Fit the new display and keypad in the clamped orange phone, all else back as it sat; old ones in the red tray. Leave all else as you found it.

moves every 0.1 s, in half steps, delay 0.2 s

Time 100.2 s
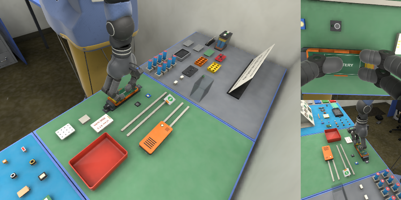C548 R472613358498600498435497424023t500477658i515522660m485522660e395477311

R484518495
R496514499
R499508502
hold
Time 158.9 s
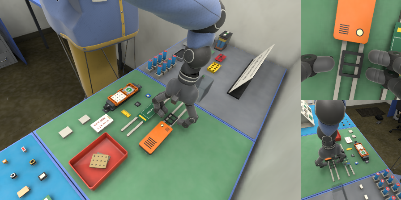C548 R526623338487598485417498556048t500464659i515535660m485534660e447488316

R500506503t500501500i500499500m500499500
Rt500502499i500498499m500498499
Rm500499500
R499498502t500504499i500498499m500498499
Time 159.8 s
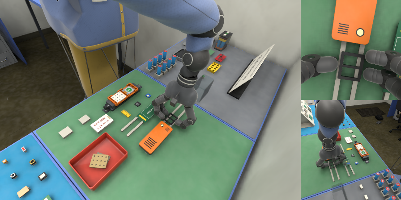C548 R525625338487598485417498556038t500470658i515530659m485530660e448490316

Rt500503500i500496500m500495500
Rt500503500i500496500m500495500
Rm500495500
Rt500499499m500499499
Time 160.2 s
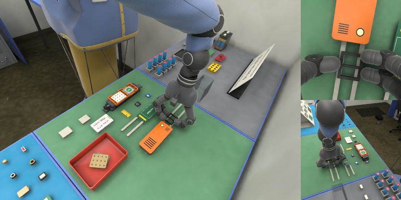C548 R526625338487598485417498556028t500473659i515522660m485526661e448490316

Rt500501498i500498499m500498498
Rt500503497i500497498m500496498
Rm500497499
Rt500505498i500497499m500495499
R500494503
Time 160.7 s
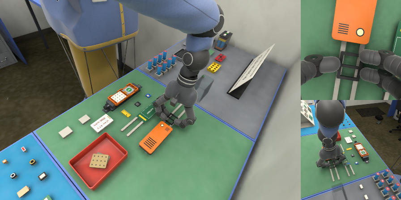C548 R526625338487598485417498556027t500473658i515520659m485526660e448490316

R500490503i500498500m500494498
R496482505
R494472508
R478468518e486458512
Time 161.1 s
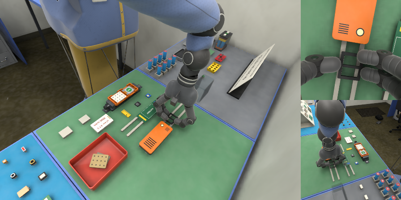C548 R525623339487598485417498556026t500474658i515517658m485526661e447489316

R453470536e476438517
R427472552e462454505
R409478562t500505499i500499500m500492497e451478491
R399484568502500501500e448486489
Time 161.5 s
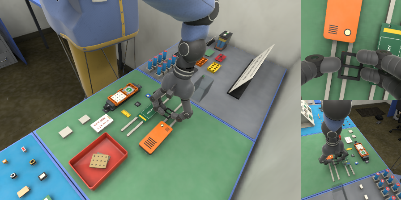C548 R518618344488598485417498556025t500474658i515517658m485526661e442478319

R397484574e451486491
R400484573e455486492
R404484569e461488494
R421494557e472496493
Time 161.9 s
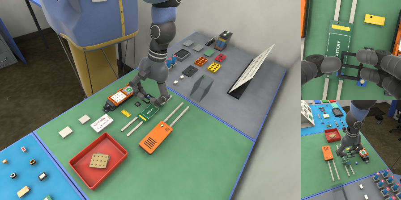C548 R494614361488598485417499556025t500474659i515516658m485526661e431474318

R449510538e489510491
R472520521
R490520510
R499514504
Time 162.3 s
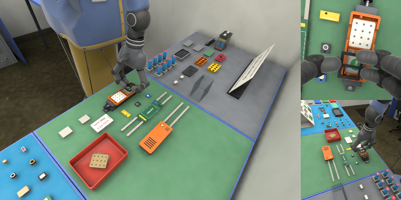C548 R481615369488598485417498556025t500474659i515516658m485526661e429474317

hold
hold
hold
R500498503
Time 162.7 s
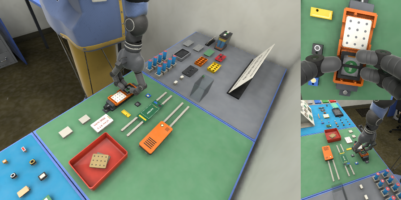C548 R481618370487598485417497556025t500474659i515516658m485526661e430476316

R500502503
R500504503
R500504503
R500502503
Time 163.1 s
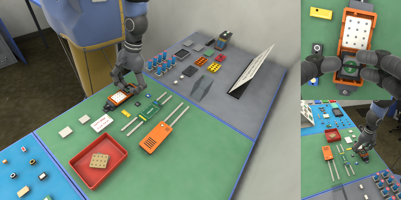C548 R481618370487598486417497556025t500474659i515516658m485526661e430476316

R499500504
R499502504
R500502503
R502502501
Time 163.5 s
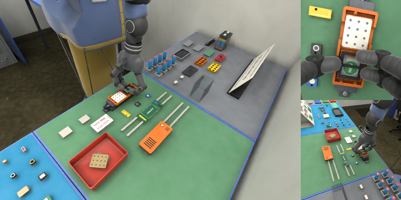C548 R481619370487598486417497556025t500474659i515516658m485526661e431477316

R500500503
hold
R500498503500498500500
hold
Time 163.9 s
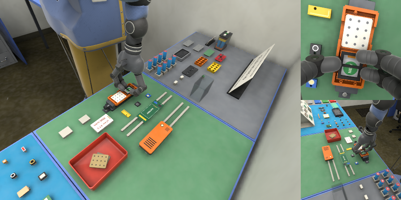C548 R481620370487598486417497556025t500474659i515516658m485526661e431478316

hold
Rt500502499m500496499
R500496503t500499500m500499500
Rt500498500i500502500m500502500
Rt500497500i500503500m500503500
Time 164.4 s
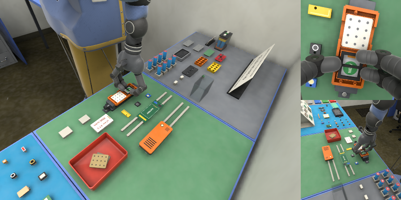C548 R481620370487598486417497555025t500474659i515516658m485526661e431478315

Rt500495500i500507500m500506500
R500496503t500491500i500515501m500509502
R500490503t500493500i500514501m500506499
R503482500t500496500m500503499
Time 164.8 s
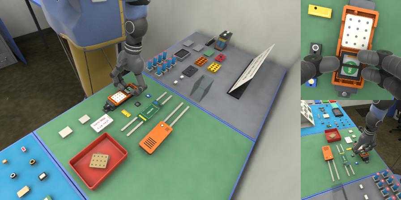C548 R481619370487598486417497555036t500468659i515523659m485531661e431477316

R512476492501502498500i500505501
R526476480505504497500e465492495
R553492460508508493500
R575508442512510489500
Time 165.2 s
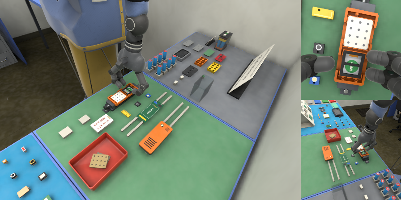C548 R484615368488599487417497556047t500464659i515533660m485534660e427475316

R582516433513512487500e458546469
R581516434513510487500e469542475
R562518452509508489500e482540481
R538520472506506492500e490534484
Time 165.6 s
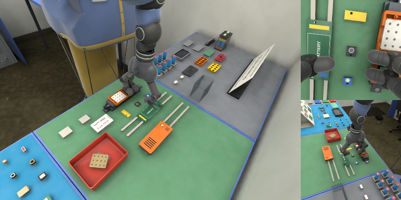C548 R501618354495600498422498563047t500464659i515534660m485534660e420483311

R520520488
R508516496
R502508501
hold
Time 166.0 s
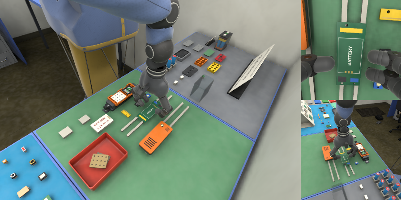C548 R506623349498600501424498565047t500464659i515534660m485534660e420488309

hold
R499504504
R502510504
R500510503
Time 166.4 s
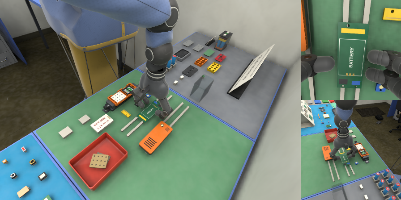C548 R506624349499600501424499565047t500464659i515534660m485534660e420488308

R500506503
R500502503
hold
hold
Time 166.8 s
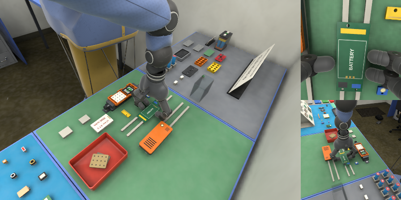C548 R507626349499600501424499565047t500464659i515534660m485534660e421490308

Rt500504500i500496500m500496500
Rt500510500i500495500m500495500
Ri500495500m500495500
Rt500502499i500495500m500495500
Ri500498499m500498499
